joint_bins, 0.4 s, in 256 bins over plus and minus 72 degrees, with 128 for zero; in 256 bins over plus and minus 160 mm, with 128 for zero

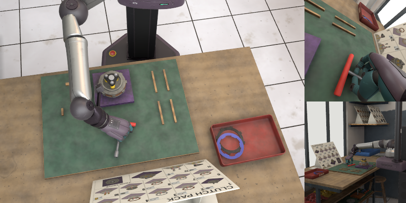R joints 44 94 81 52 -51 71 -80, 662 -77 830, 0 0 -100, 18 98 0, 0, tips 17 35 106, 19 54 108, 6 44 64, -10 41 57, -21 41 52. Torso joints 706. Base. Camera 1056 -9 1949, -42 4 -90, 0 100 4

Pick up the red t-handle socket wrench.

129 122 130 130 130 132 132 1 128 128 128 128 128 128 128 128 128 128 129 127 128 128 128 129 128 128 128
